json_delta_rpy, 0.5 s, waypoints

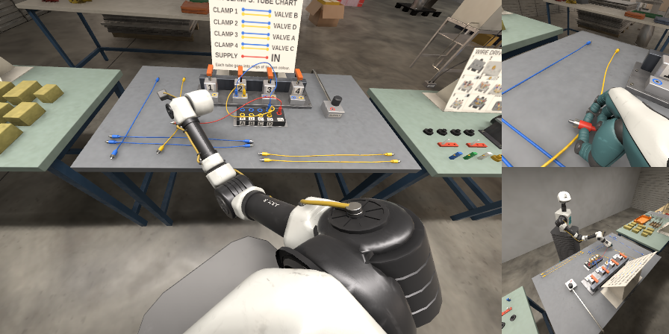R 703 -152 20, 20 45 -87, 93 -37 2, 1, tips 19 34 106, 19 56 107, 7 44 63, -10 42 57, -21 40 52. Base. Camera 103 -48 503, 43 -38 -82, -59 -80 6

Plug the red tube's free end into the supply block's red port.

{"arm": {"position": {"x": 5.4, "y": -78.3, "z": 91.1}, "rotation": {"roll": -18.5, "pitch": -9.3, "yaw": 17.8}, "grip": 0.00, "thumb": {"thumb_x": 2.0, "thumb_y": 18.9, "thumb_z": -11.2}, "index": {"index_x": 3.6, "index_y": -18.2, "index_z": -11.8}, "middle": {"middle_x": 0.0, "middle_y": 1.0, "middle_z": -0.9}, "ring": {"ring_x": 0.1, "ring_y": 0.9, "ring_z": -0.9}, "little": {"little_x": 0.0, "little_y": 1.0, "little_z": -1.0}}, "base": {"forward": -0.2, "left": 0.2, "turn_left": 0.0}}
